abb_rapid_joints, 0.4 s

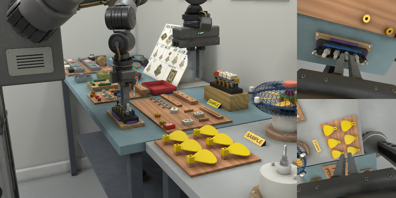R joints 134 47 -129 120 -71 22 63, 450 -351 1073, 0 0 -100, -100 -7 0, 8. L joints 101 -10 -108 118 -68 0 40, 335 -26 918, 0 0 -100, 7 -100 0, 13. Torso joints 748. Base. Camera 69 -1175 1274, 28 92 -28, 95 -30 -3
T_ROB_R: MoveAbsJ [133.9,46.6,-129.5,119.9,-71.2,22.2,62.8], vmax, fine, tool0;
T_ROB_R: g_MoveTo 8.1;
T_ROB_L: MoveAbsJ [100.5,-9.6,-107.8,117.6,-67.9,0.4,39.7], vmax, fine, tool0;
T_ROB_L: g_MoveTo 12.9;
Set_torso [747.6];
Set_base [0.0,0.0,0.0];

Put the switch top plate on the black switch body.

T_ROB_R: MoveAbsJ [133.8,46.5,-129.4,119.9,-71.1,22.2,62.9], vmax, fine, tool0;
T_ROB_R: g_MoveTo 9.1;
T_ROB_L: MoveAbsJ [106.2,-6.3,-103.2,119.6,-69.0,6.7,33.8], vmax, fine, tool0;
